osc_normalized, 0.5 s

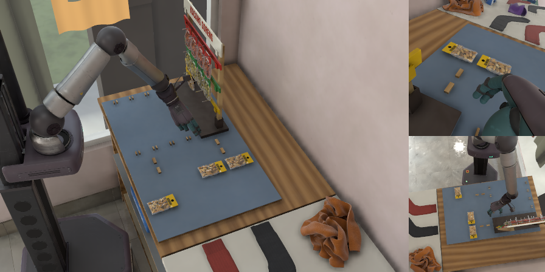R 593 156 82, 38 11 -92, 26 -96 -1, 69, tips 15 5 124, 24 88 126, 6 88 126, -10 40 66, -21 40 59. Base. Camera 360 -1272 1501, 14 69 -72, 98 -18 1

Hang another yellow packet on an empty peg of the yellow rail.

[0.068, -0.762, -0.021, -0.133, 0.559, -0.038, -0.43, 0.000, 0.000, 0.000, 0.000, 0.000, 0.000, 0.000, 0.000, 0.000, 0.000, 0.000, 0.000, 0.003, -0.007, 0.009, 0.000, 0.000, 0.000]
